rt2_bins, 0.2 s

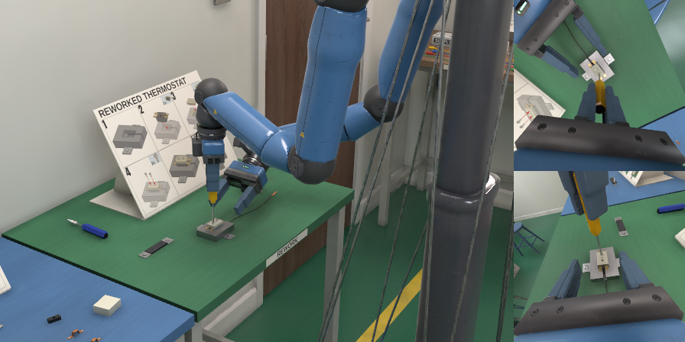R 435 81 62, 0 91 -42, 100 0 0, 66. L 438 131 135, 0 0 -100, -66 75 0, 16. Base. Camera -571 1480 916, 50 -76 -41, -84 -55 1

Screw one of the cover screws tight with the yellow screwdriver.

0 128 128 128 128 128 128 77 128 128 128 128 128 49 255 128 128 128
